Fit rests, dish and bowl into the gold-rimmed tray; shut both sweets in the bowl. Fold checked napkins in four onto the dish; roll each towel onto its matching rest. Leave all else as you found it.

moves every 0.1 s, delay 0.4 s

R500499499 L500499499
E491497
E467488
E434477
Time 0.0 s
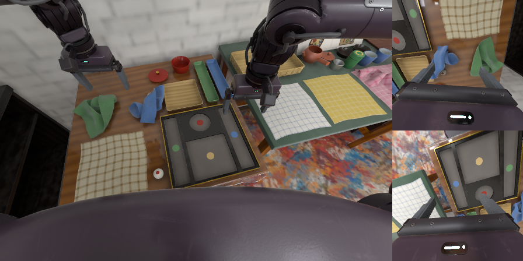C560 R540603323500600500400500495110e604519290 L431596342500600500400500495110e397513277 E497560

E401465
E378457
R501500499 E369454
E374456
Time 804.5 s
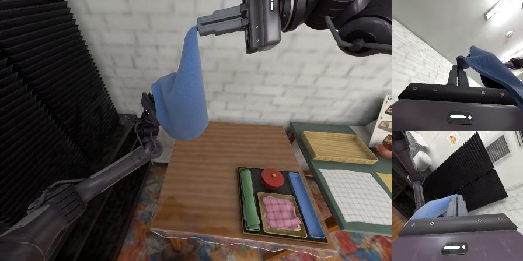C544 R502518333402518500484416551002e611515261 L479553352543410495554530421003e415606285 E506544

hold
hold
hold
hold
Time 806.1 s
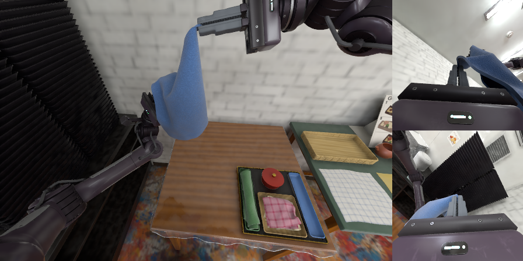C544 R503518332402519500484415551002e611515261 L479553352543410495554531422003e415606285 E506544

R515516498502501496500e509509495 L496504493506494514500
R515516497501501496500e509510496 L497504493506495514500
R515516497501501497500e508510495 L497504492506495514500
R513517497501501497500e507510496 L497504492505496515500
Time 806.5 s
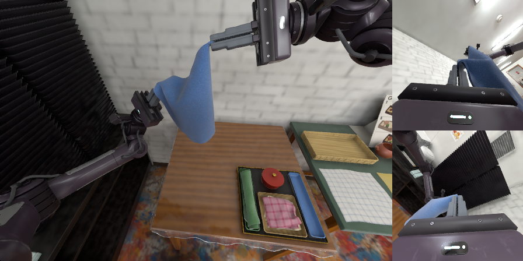C544 R509525332403523503482415550002e615517257 L478555349562422492552548430003e403597284 E506544

R511517497501500497500e506509498 L497503492505498516500
R509516497501500497500e504506498 L498503493505499516500
R508517498501501497500 L499504493504499515500
R508517498501501497500 L499504492504499515500
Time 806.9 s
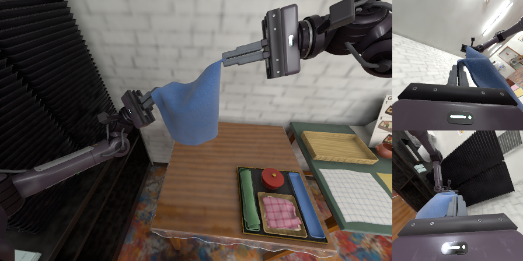C544 R516533331404527505479415548002e619521254 L476557346577437492546564438003e392585281 E506544

R508517498501500497500e503507501 L500503492505499516500
R507517498501500497500 L500503492505499516500
R508518498500501497500 L500503492504499516500
R508517498500501497500 L500503492504500516500
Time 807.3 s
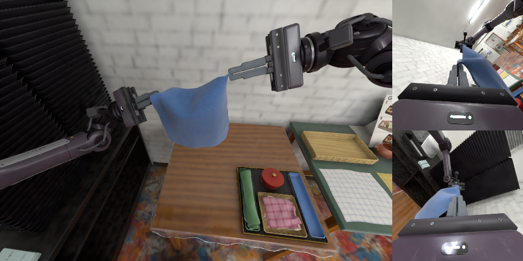C544 R520540331405531506476415548002e622524252 L475559344590457490531577444003e384573276 E506544

R507516498501500497500 L500502492504500516500
R506516498501500497500e502506502 L500502492504499516500
R505515498501501497500 L500503493504499516500
R504514498 L501503493504500516500
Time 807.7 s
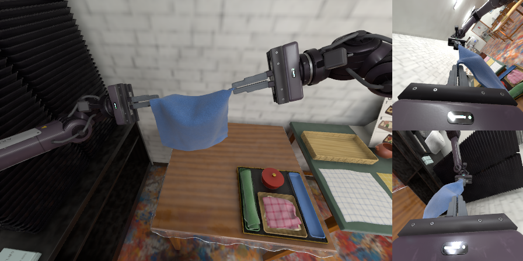C544 R523548331407535507472416547002e624527250 L475561341597480490512585449003e378562270 E506544

R503513497500500498500 L502503494503501517500
R503514497500500497500 L502503494503501517500
R503513498501500497500 L502503494503501516500
R503511498501500498500 L502503494503501515500
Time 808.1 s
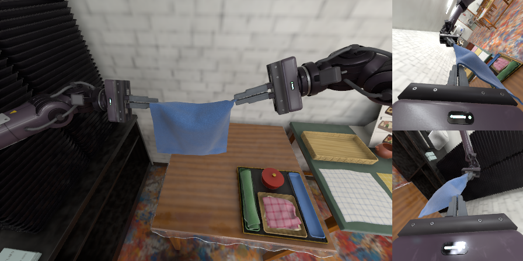C544 R525555331408539508469417546002e625529250 L475562338599503490492589454003e376556265 E506544

R503510498500500498500 L502502494503500513500e503480504
R503509498500500498500 L501502494502500511500e504475501
R502507497e501505502 L500500496502500510500e504478502
R501504498500501499500e502506502 L500500497502500507500e504485503
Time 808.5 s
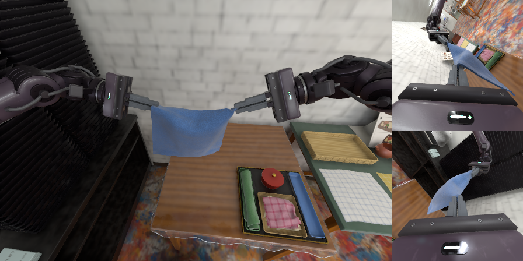C544 R526561330409542509466418546002e625529249 L476564336596527490471586459003e376551266 E506544

hold
hold
R500500498
hold
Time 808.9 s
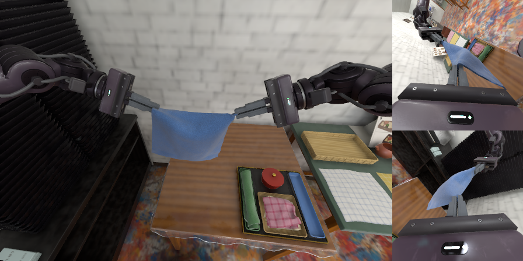C544 R527565330410543509465418546002e625530249 L476565335590542491458582462003e378543266 E506544

hold
hold
hold
hold
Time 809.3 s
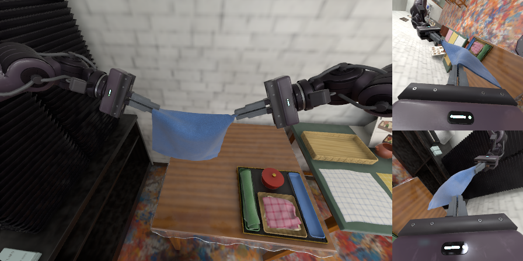C544 R527566330411544509465419546002e626531249 L476565335590543491457582462003e378542266 E506544

L500500500
R501499499
hold
hold
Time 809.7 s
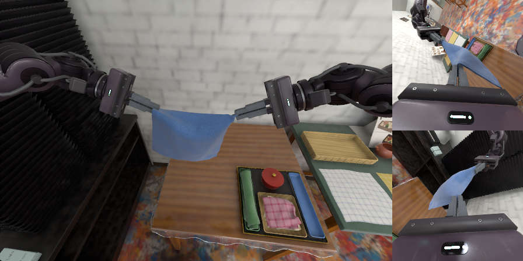C544 R527566330411544509465419546002e626531249 L476565335590543491457582462003e378542266 E506544

R500500499
hold
hold
hold
